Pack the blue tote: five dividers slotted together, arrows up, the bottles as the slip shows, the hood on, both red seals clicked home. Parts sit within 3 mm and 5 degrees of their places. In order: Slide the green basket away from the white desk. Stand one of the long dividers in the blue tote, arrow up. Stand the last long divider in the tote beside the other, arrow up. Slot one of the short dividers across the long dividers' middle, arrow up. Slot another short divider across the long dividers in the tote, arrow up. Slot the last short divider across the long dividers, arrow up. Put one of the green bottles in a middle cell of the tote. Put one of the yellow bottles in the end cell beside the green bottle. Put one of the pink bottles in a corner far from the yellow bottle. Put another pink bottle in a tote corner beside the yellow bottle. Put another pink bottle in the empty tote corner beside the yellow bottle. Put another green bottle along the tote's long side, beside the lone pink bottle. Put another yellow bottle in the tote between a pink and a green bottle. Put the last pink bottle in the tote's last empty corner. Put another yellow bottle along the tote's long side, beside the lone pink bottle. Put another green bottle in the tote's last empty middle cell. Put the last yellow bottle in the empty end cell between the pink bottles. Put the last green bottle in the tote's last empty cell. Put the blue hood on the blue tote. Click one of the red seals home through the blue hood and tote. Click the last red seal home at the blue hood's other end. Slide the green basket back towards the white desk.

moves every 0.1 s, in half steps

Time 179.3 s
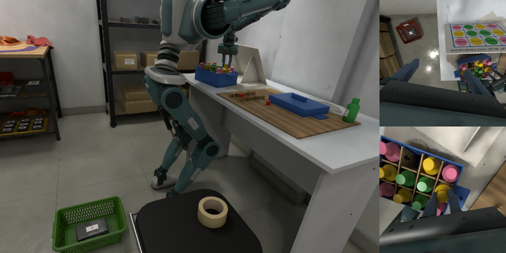C525 R567564598508598519592499461025e599474534 L571505685500600500514500401110e496460682

R497532499
hold
hold
hold
hold
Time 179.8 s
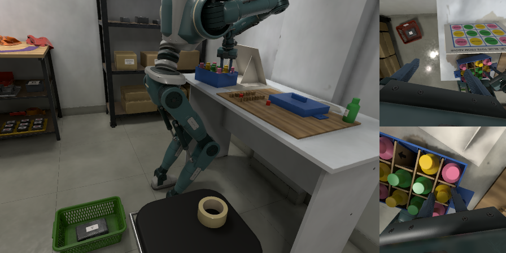C525 R566568598509598518592499461040e599476535 L571505685500600500514500401110e496460682

R504466498e497472486
R511434490502504499500e496452466
R538436460502514499500e505454430
R566460428502522499504e512470397
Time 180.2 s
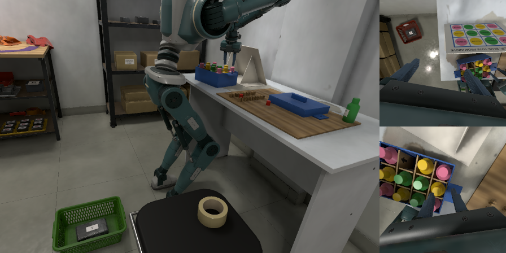C525 R572557592510598519589499455040e599469528 L571505685501600500514500401110e496460682

R584482410504528498500e512486379
R588494408504530498500e507496373
R588500405503532496500e497504376
R590500404503532496500e486508377
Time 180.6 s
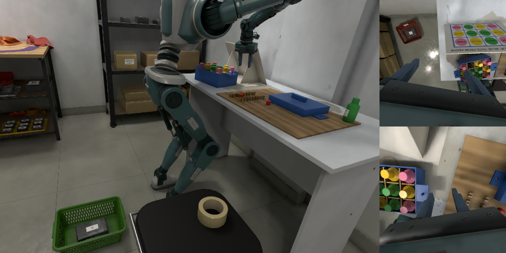C525 R590555573516597519577500437044e601468502 L571505685500600500514500401110e496460682

R589500402503532496500e480522378
R590498404503530496500e475544376
R590498404503530496500e467560380
R591500402502532495500
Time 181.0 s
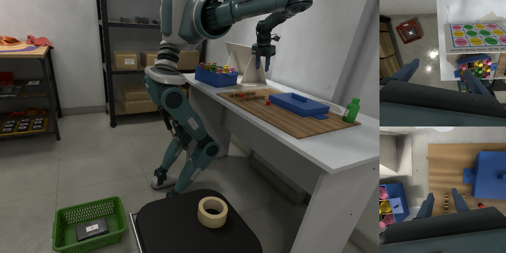C525 R609555552522596518561501421044e596476475 L571505685500600500514500401110e496460682

R591500402502532495500
R590498404500532496500e455540426
R590498404500532496500
R589498402500532496500
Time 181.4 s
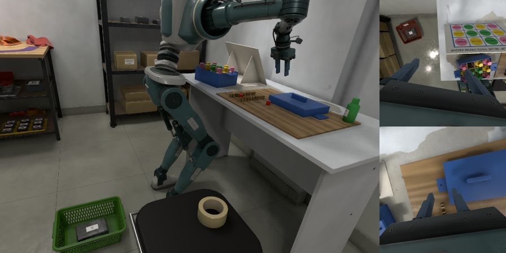C525 R628555532528595513542500409044e587485459 L571505685500600500514500401110e496461682

R588498401502530495500
R588500401502530495500
R589500402500532496500e481506481
R590498404500532496500e491500491
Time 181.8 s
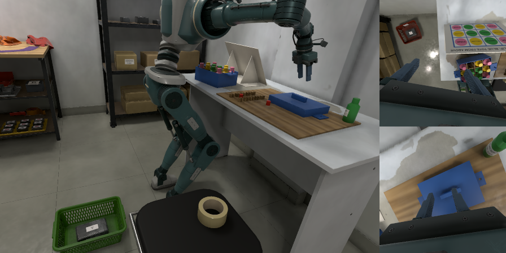C525 R646555511533594507520500402044e581488452 L571505685500600500514500401110e496460682

R589496402499532494500e495500496
R587498402499530494500e504502503
R588498403499530494500e509498509
R588498405500532496500e522496520
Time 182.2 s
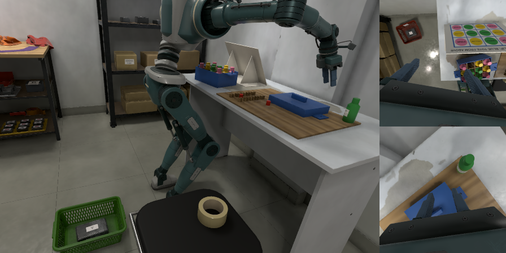C525 R664554491537593499498500400044e581488452 L571505685500600500514500401110e496460682

R588500405500532496500
R584498410499528494500
R569500424499524494500
R552500444500518496500
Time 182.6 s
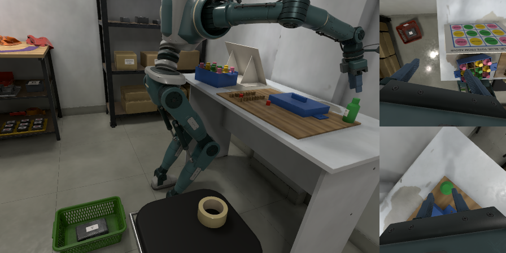C525 R680554473539592492479501402044e587489458 L571505685500600500514500401110e496460682

R530498471499510498500
R512498492499504498500
hold
R501500502
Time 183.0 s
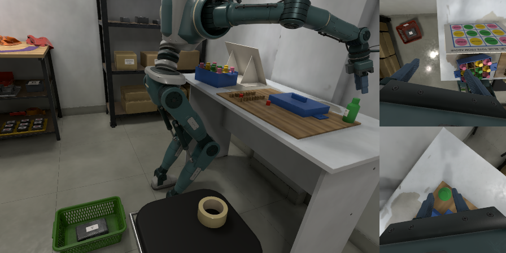C525 R683554470539591491476501403044e589489461 L571505685500600500514500401110e496460682

R501504502500500500497
R499526503500500500497
R497550504
R497560504
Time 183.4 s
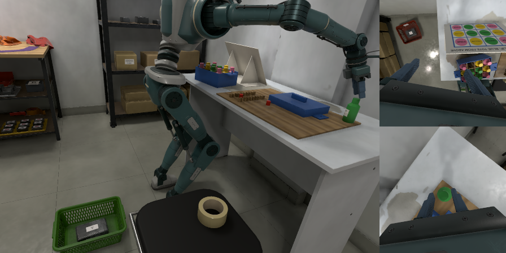C525 R682561471539591491476500403041e590491461 L571505685500600500514500401110e496460682

R498552501499500498476
R498532501
R500512500500500500500
hold
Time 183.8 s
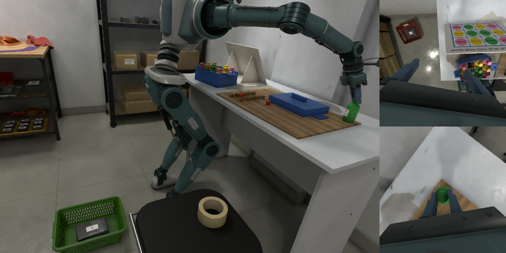C525 R682566471540591490476500403025e591493462 L571505685500600500514500401110e496460682

hold
hold
R500468500
R498430501e493470490
